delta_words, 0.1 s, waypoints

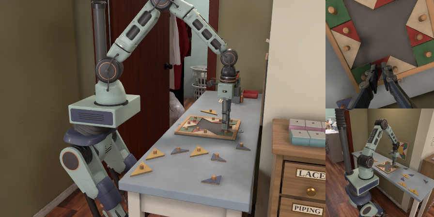R 263 424 1278, 0 100 0, 42 0 91, 12. Base. Camera 461, 0 27 96, 100 0 0

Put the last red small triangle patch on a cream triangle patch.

R right 0 tipaway 0 open 16 B500500500
